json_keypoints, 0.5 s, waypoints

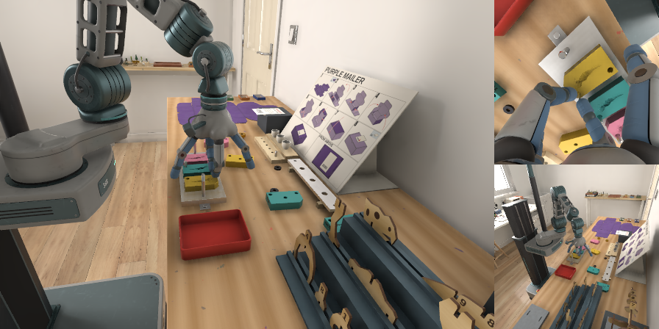R 434 -26 852, 0 0 -100, -11 99 0, 6, tips 0 -12 157, 98 0 155, 0 13 158, -98 0 155. Base. Camera 357 -639 1186, 23 86 -46, 97 -23 5
{"arm": {"points": [434.6, -26.2, 972.4, 435.8, -39.1, 852.4, 433.0, -13.1, 852.4], "thumb": [0.0, -12.4, 157.4], "index": [97.7, 0.0, 155.4], "middle": [0.0, 12.8, 158.0], "ring": [-98.4, 0.0, 155.2]}, "base": [0.0, 0.0, 0.000]}

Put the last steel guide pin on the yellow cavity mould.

{"arm": {"points": [484.9, 3.7, 1008.2, 489.0, -12.1, 888.2, 481.1, 19.4, 888.2], "thumb": [0.0, -15.6, 157.4], "index": [115.5, 0.0, 144.5], "middle": [0.0, 15.9, 157.7], "ring": [-117.0, 0.0, 143.9]}, "base": [-0.1, 0.0, 0.000]}
